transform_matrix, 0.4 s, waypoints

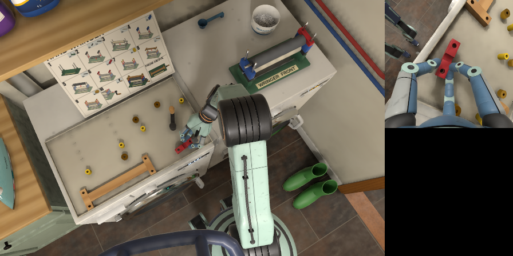R 377 -18 35, -7 56 -82, 99 13 0, 10, tips 0 -25 146, 5 4 144, -5 4 145. Base. Camera 126 104 1125, 25 -15 -96, -51 -86 0
matrix: -0.105 0.992 -0.071 0.377 0.816 0.127 0.564 -0.018 0.569 0.001 -0.822 0.035; gripper: 0.010; thumb: 0.000 -0.025 0.146; index: 0.005 0.004 0.144; middle: -0.005 0.004 0.145
base: 0.000 0.000 0.000

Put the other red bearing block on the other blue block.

matrix: -0.093 0.995 -0.023 0.387 0.981 0.096 0.168 0.000 0.169 -0.007 -0.986 0.066; gripper: 0.018; thumb: 0.000 0.000 0.133; index: -0.021 -0.012 0.121; middle: 0.023 -0.013 0.120
